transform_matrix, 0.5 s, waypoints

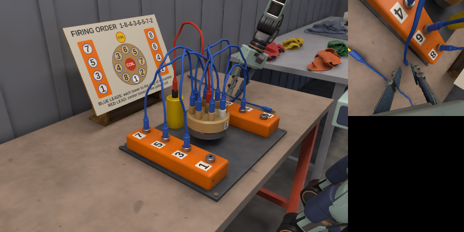R 491 14 871, 26 25 -93, 49 80 35, 32. Base. Camera -32 1007 1311, 58 -68 -45, -76 -65 0
matrix: -0.829 0.493 0.265 0.491 0.552 0.797 0.245 0.014 -0.090 0.349 -0.933 0.871; gripper: 0.032
base: 0.000 0.000 0.000

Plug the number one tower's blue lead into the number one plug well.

matrix: -0.821 0.506 0.264 0.498 0.564 0.788 0.246 0.027 -0.083 0.350 -0.933 0.840
